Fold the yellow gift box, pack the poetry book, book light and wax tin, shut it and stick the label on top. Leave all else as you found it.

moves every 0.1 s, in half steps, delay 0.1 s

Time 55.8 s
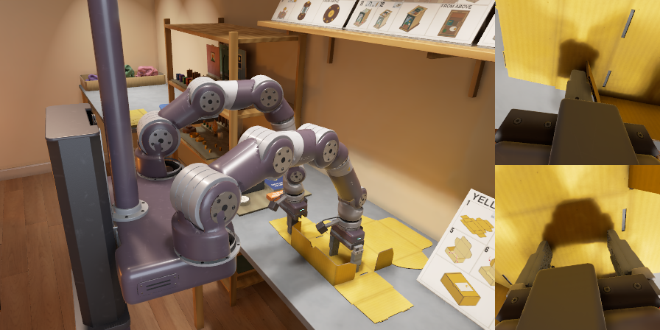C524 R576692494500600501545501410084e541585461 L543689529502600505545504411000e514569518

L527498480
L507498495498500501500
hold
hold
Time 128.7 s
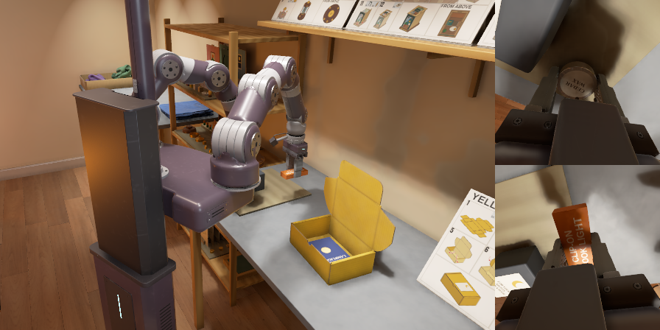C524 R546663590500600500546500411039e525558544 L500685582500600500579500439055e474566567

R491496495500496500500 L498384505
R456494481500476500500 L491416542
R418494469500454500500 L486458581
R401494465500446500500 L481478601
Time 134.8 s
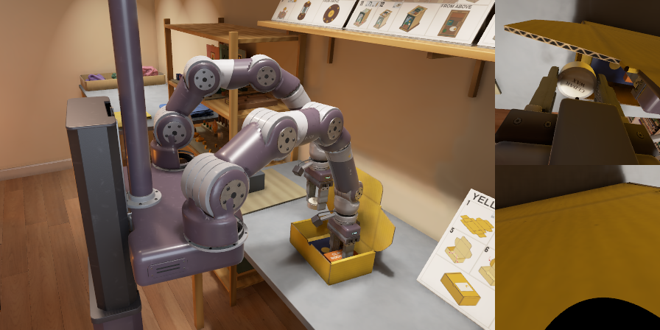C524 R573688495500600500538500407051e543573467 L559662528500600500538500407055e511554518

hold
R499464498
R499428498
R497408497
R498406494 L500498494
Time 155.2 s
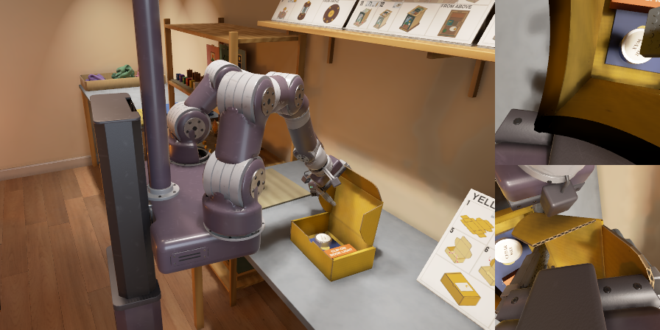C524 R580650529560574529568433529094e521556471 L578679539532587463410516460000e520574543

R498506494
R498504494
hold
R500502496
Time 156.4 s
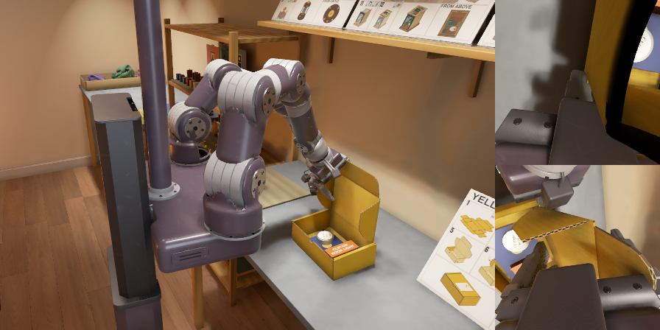C524 R578644527555580524573440533094e522548472 L577678539532587463410516460000e519572543

R520462501471510529500
R513490501475506538500
R515506505485500543500
R510506504495498530500
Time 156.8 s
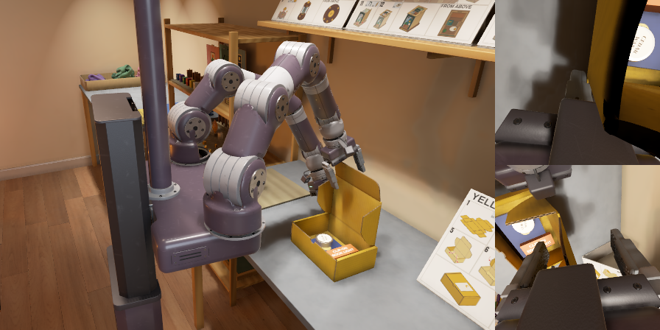C524 R582638528535594507586465538094e531541478 L577679539532587463410516460000e520573543

hold
hold
hold
R499512498498496512500 L497498499500496500500
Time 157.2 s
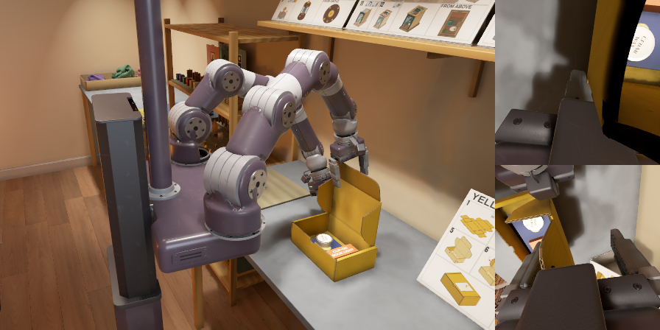C524 R583639529522598505589478539094e535544479 L577678539532587463410516460000e520573543

R498524496498492520500 L497498499500492500500
R493524494501492513500
R486518493504496498500
R478516489506500489500 L497498497
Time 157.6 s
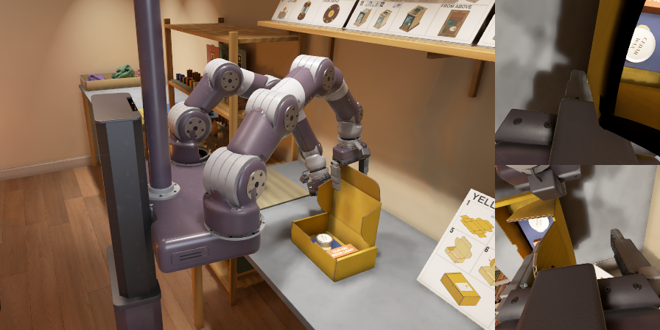C524 R583643529512599505589487543094e538548479 L577678539533587464411516456000e519572543

R475518486508500484500
R478524489510500481500
R484528492511500478500
R491532495512500476500
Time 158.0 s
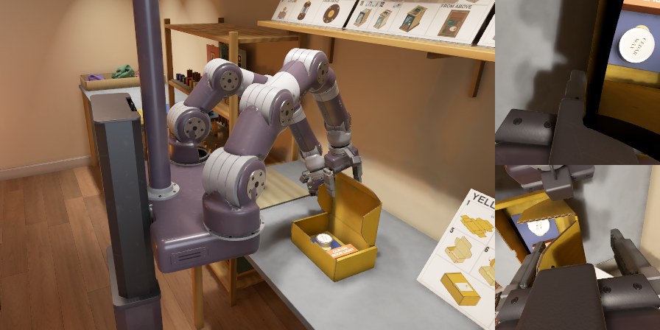C524 R578646526523597511587475542094e534544478 L577678539533587464411516457000e519573543

R495534498511500474500
R496536502513498473500
R502536506514498475500
R509536507512500478500
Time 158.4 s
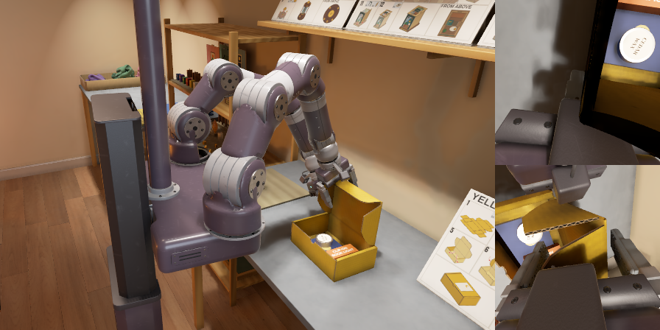C524 R578653526541589519580455539094e530548478 L577678539533587464411515457000e519573543

R514534507511500478500
R508520503507500486500
hold
hold
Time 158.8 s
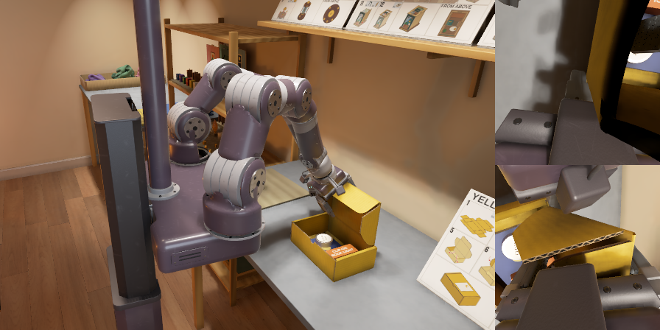C524 R580660527552582525573442536094e526560474 L577678539533587464411516457000e519573543

hold
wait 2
L501498497
hold
hold
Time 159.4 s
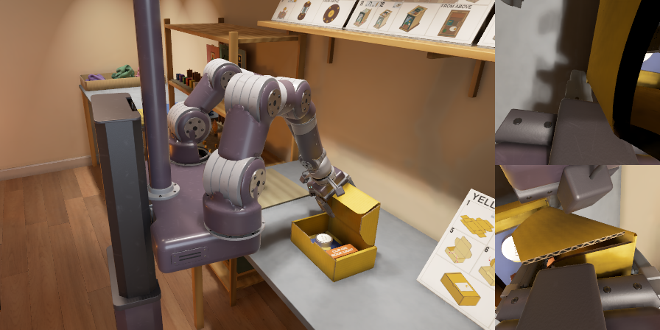C524 R580660527552581525573442536094e526560474 L577678539533587464411516457000e519573543

hold
R489460494496500506500
R475426486493502514500
R467444483493502514500 L497496497
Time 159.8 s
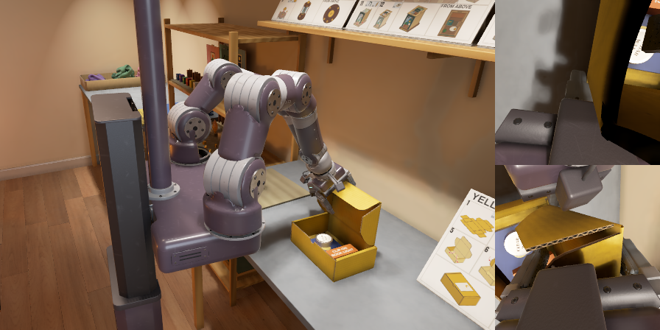C524 R578654527550583524575445536094e525556474 L577678539533587464411515457000e519573542

R465476484493500514500
R470482484492500516500
R472480484492500516500
R461488479493500514500
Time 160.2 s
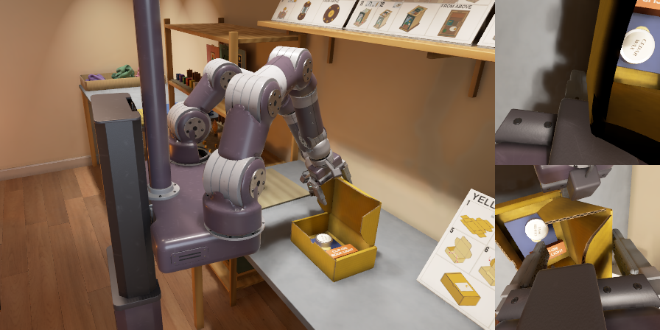C524 R571648523540590519581456539094e525543475 L577678539533587464411516457000e519572542

R446500473493500514500
R437512467493500514500
R435520468495500513500
R441528472495500513500
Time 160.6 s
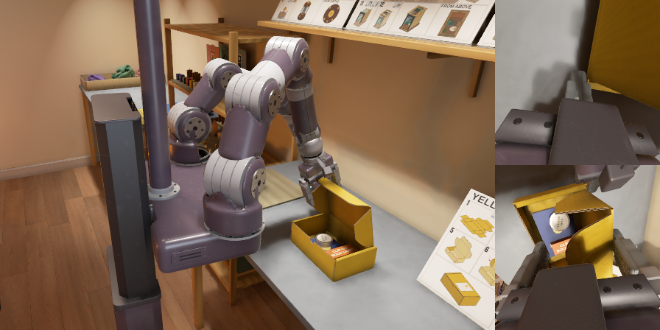C524 R560648518531594514585466541094e523537474 L577678538533587464411516457000e519572542

R452532477496500510500
R461534479497500508500
R472532484498500505500
R482520488 L499498498
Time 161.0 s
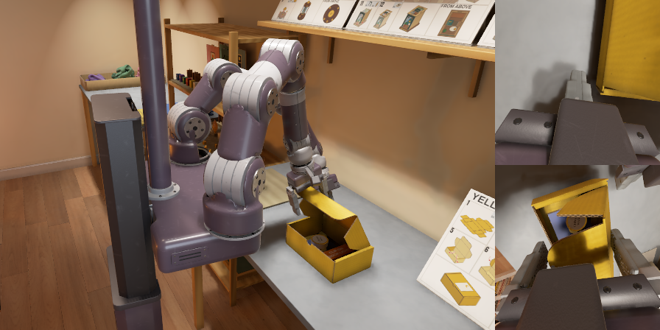C524 R551655514526596512586472542094e520539475 L577678539533587464411516457000e519572542

R491508493499500503500
hold
hold
R493498494501496497500 L481498497500492500500
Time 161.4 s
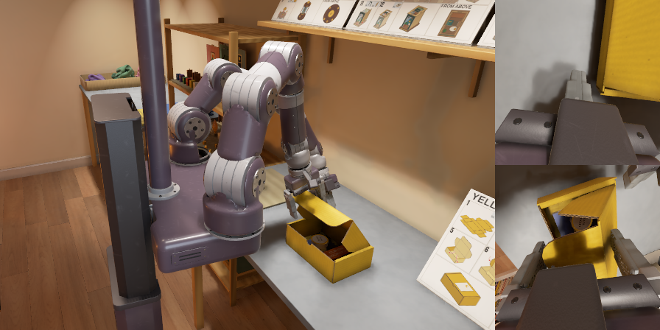C524 R549656513525596511587473542094e520540475 L577678539533587464411516457000e519572542

R489496489504494494500 L465498495500488500500
R487494488504492494500 L469498493502492499500
R487496488504492494500 L481498490
R493498492 L491500493
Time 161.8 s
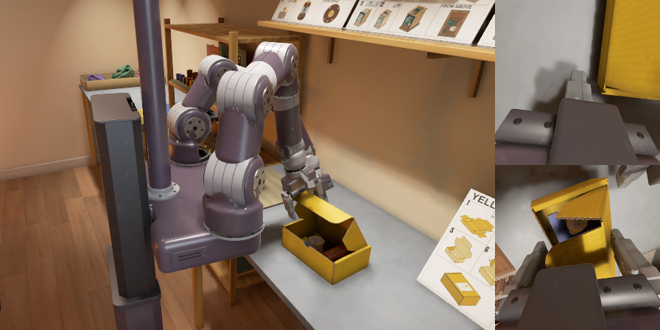C524 R547656511528595515583468545094e517540472 L571678538535587466414516451000e516570541

R497500497
R497500499500500500500
R497500499500500500497
hold
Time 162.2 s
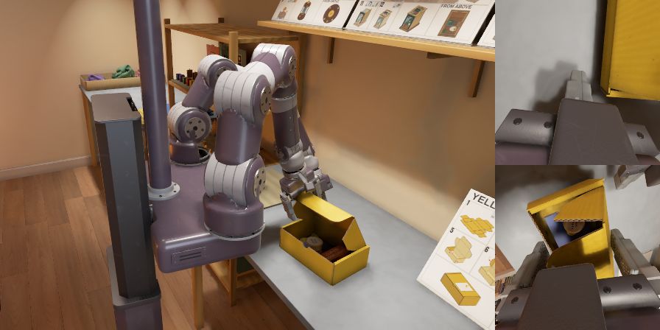C524 R547656511529594516582467546092e515541470 L571678537535587466414516451000e515570541

R498498496500500500497
hold
R499500498500500500497
hold
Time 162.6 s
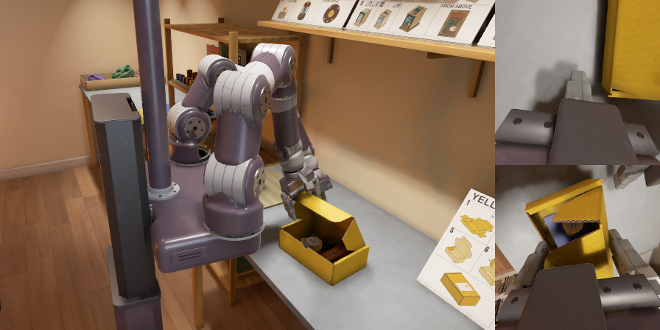C524 R547656511530594516582466546086e515541470 L571678537535587466414516451000e515570541

R497500499500500500497
hold
R497498497501500502497
hold
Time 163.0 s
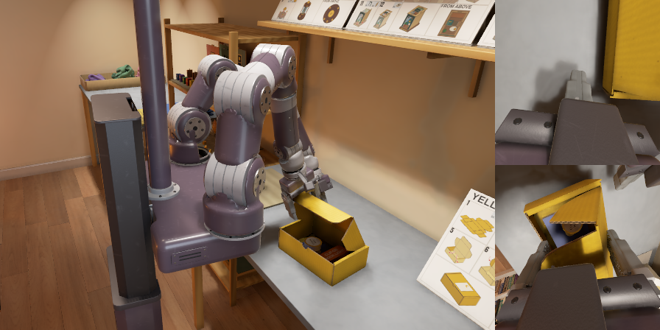C524 R547656511530594516582466546080e515541470 L571678537535587466414516451000e515570541

R499500498500500500497
hold
R498500496500500500497
hold
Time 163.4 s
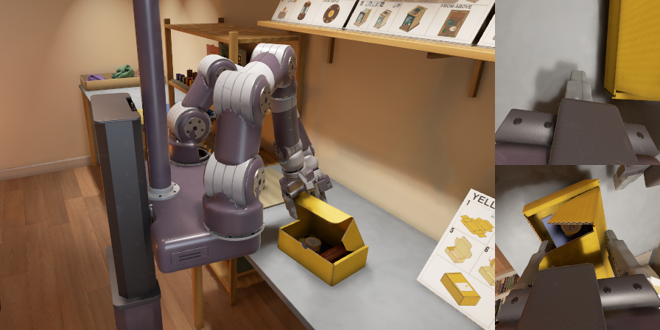C524 R547656511530594516582466546078e515541470 L571678537535587466414516451000e515570541

R498502496500500500497
R499512498505500491500
R504522500510500483497
R515530505508500488500
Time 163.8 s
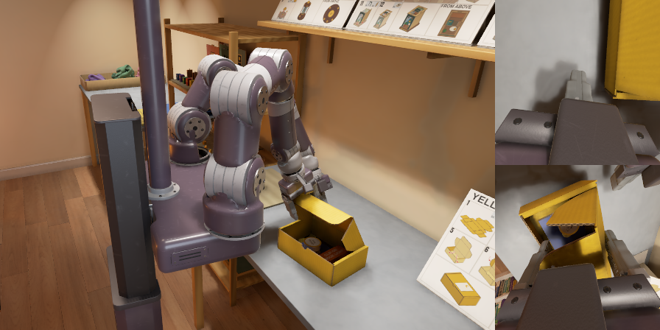C524 R547657511535592519580460545077e514543468 L571678537535587466414516451000e515570541

R523536510503500497497
R528536515500502500497
R527532513499502503497
R527522513499500503497
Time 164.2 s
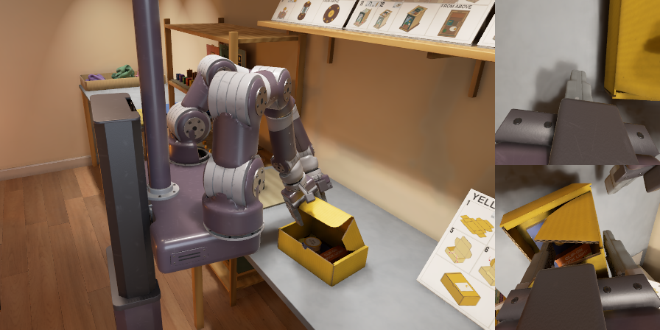C524 R552664514539589521578455544073e514553467 L571678537535587466414516451000e515570541

R525516509499500503500
R514512503499500503497
R492496497500500500500
R489496494500500500497
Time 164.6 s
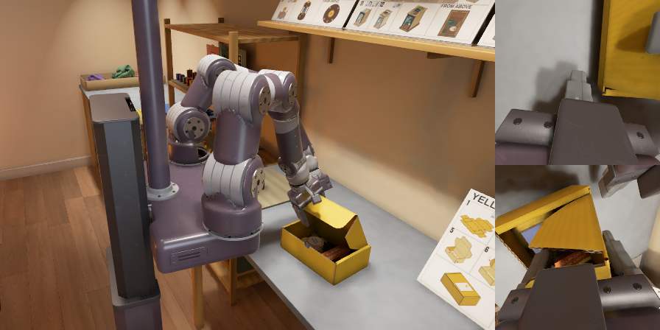C524 R556665516539590521578455544071e517555470 L571678537535587466414516451000e515570541

R496500495498500501497
R498502494498500501497
R498502496499500503497
R501504497
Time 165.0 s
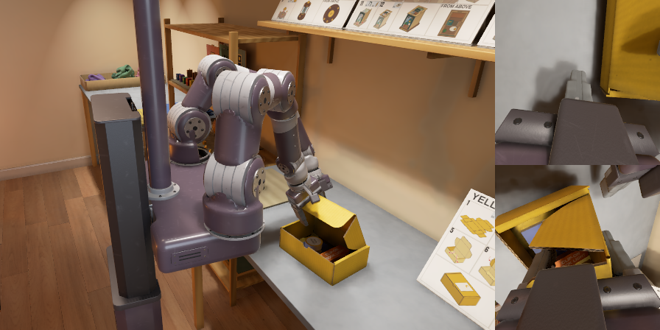C524 R555665516539589521578455544070e516555469 L571678537535587466414516451000e515570541

R506514498
R508520499500500504497 L498498501
R506518498500500504500
hold
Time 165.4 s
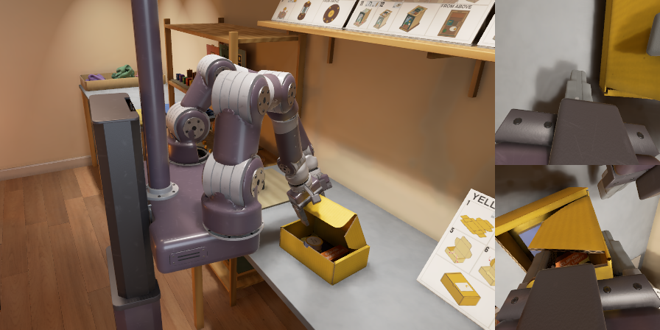C524 R556665517540589522577455544069e517555470 L570678538535587466414516451000e515570541

R501516493
hold
hold
L501500497
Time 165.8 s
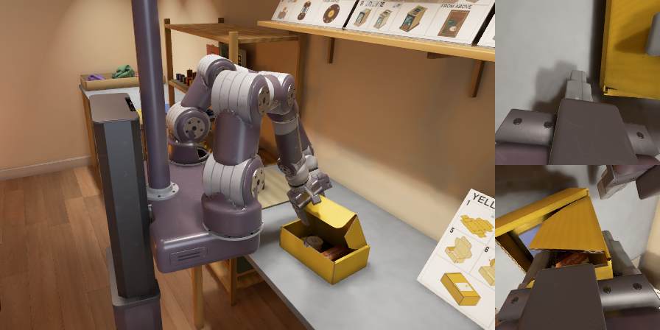C524 R556665517540589523577454544069e517556469 L570678538535587466414516451000e515570541

R501514493496500506525
R484498492489496505500
R463474494482488503500 L499498498
R465452493474492506500 L481498495500492500500
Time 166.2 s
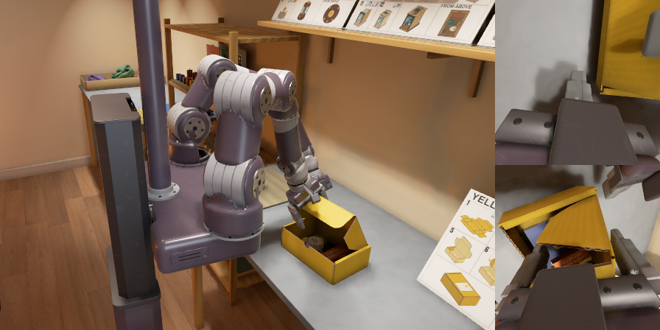C524 R554664516538590520577457548094e517555471 L571678537535587466414516451000e515570541

R476446488466504512500 L458498491500482500500
R481450486465506521500 L459498491500484500500
R483456485472502531500 L477498490
R488460486481500542500 L492500490
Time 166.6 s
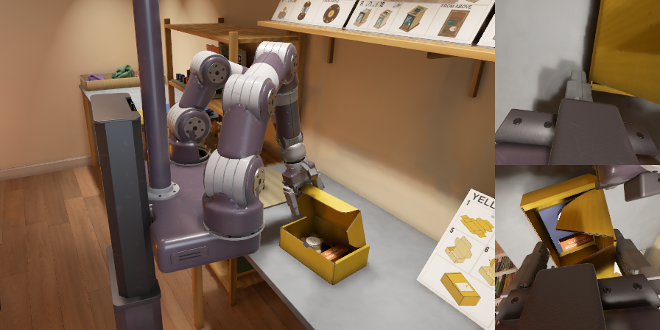C524 R549653515527596499580478556094e518541479 L564678536538587470419516443000e511568539

R488462486488498550500 L498500494500500500500
R486466486492500553500
R484472487492502549500
R486482493494502533500
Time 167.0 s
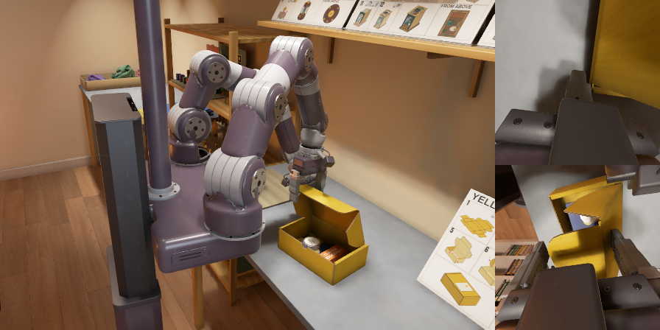C524 R546646512491599490581513556094e526537477 L564678536538587470419516443000e510567539

hold
R497496499500500504500
hold
R498500496
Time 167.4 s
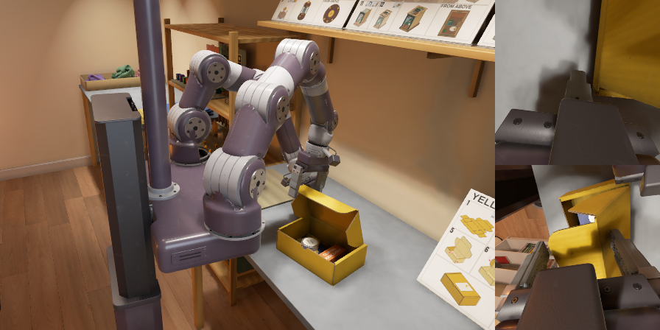C524 R545644512480597488580523556094e529539477 L564678536538587470419516443000e510567539

hold
R503492503505494491500 L489498500500494500500
R510484513512486482500 L477498503500486500500
R520482522516488476500 L476496499500488500500
R531484528519496473500 L482496492
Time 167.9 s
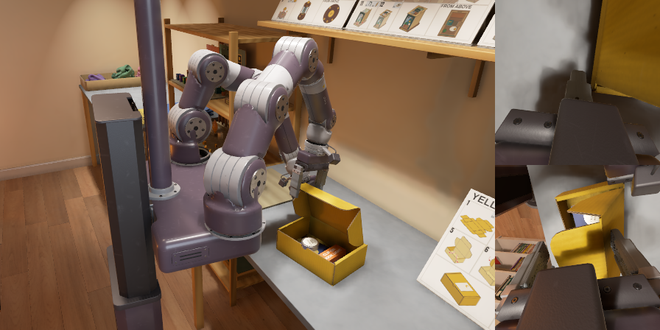C524 R546643514487599491578515561094e527537476 L561678536540587472422515439000e508567538

R532464526519498477500
R527434517513500484500 L498500496
R524426516
R525436518501500497472
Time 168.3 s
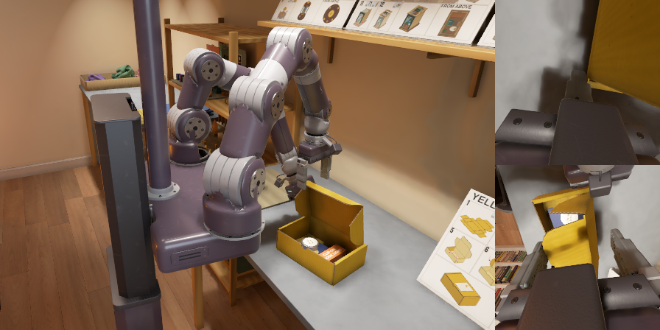C524 R553634519504600504578495563094e523531472 L559678536540587472423515438000e506566538

R525464518501500497500
R523490519503500497500
R519506516
R518514512
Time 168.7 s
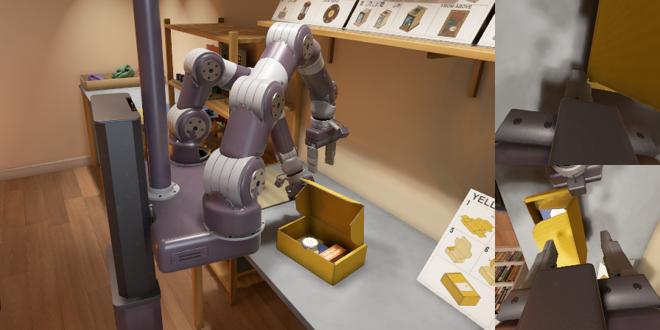C524 R558626524506600505577492563066e524530471 L559678535540587472423515438000e506566538

R511510506
hold
hold
hold
